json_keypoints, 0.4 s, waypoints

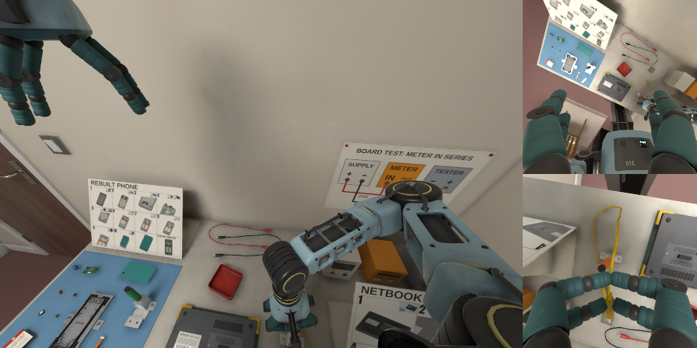R 224 -139 993, -19 -8 -98, 26 96 -13, 0, tips 19 -5 108, 19 7 108, -19 10 107, -19 -11 107. L 472 122 1464, 0 0 -100, 0 -100 0, 112, tips 19 66 131, 19 -66 131, -19 -66 131, -19 66 131. Base. Camera 136 -29 1542, 75 -27 -61, -34 -94 0
{"right": {"points": [245.9, -129.0, 1110.2, 221.0, -148.1, 994.0, 226.3, -129.0, 991.4], "thumb": [18.6, -4.8, 107.8], "index": [18.6, 6.8, 107.7], "middle": [-18.6, 10.1, 107.1], "ring": [-18.6, -10.7, 107.2]}, "left": {"points": [472.2, 122.0, 1583.8, 472.2, 56.1, 1463.8, 472.1, 187.8, 1463.8], "thumb": [18.6, 66.1, 131.0], "index": [18.6, -66.1, 131.0], "middle": [-18.6, -66.1, 131.0], "ring": [-18.6, 66.1, 131.0]}, "base": [0.0, 0.0, 0.000]}

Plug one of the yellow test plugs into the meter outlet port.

{"right": {"points": [308.4, -298.7, 1034.5, 250.9, -298.1, 928.8, 260.2, -280.7, 925.7], "thumb": [18.6, 3.3, 101.5], "index": [18.6, -6.3, 97.4], "middle": [-18.6, -1.7, 98.0], "ring": [-18.6, 1.2, 98.0]}, "left": {"points": [472.3, 120.7, 1583.8, 472.2, 55.0, 1463.7, 472.2, 186.7, 1463.8]}, "base": [0.1, -0.2, 0.000]}
